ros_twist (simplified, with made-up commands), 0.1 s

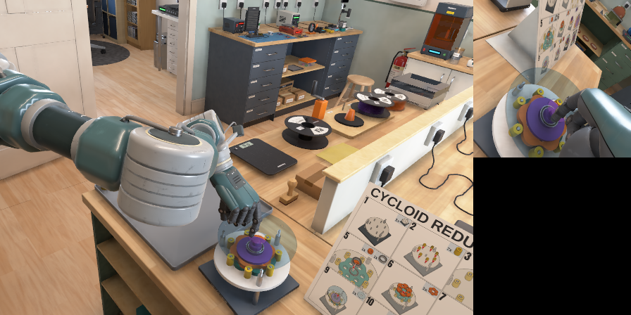R 420 -401 139, 0 0 -100, 15 -99 0, 40, tips 15 10 125, 15 85 126, 6 45 63, -10 43 56, -22 41 51. Base. Camera -46 -775 659, 65 56 -51, 70 -70 12

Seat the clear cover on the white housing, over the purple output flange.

twist: {linear: {x: -0.006, y: 0.008, z: -0.013}, angular: {x: -0.08, y: 0.01, z: 0.04}}
gripper: {position: 0.024}
thumb: {thumb_x: 0.000, thumb_y: 0.000, thumb_z: 0.000}
index: {index_x: 0.000, index_y: 0.000, index_z: 0.000}
middle: {middle_x: 0.000, middle_y: 0.000, middle_z: 0.000}
ring: {ring_x: 0.000, ring_y: 0.000, ring_z: 0.000}
little: {little_x: 0.000, little_y: 0.000, little_z: 0.000}
cmd_vel: {linear: {x: 0.000, y: 0.000}, angular: {z: 0.00}}
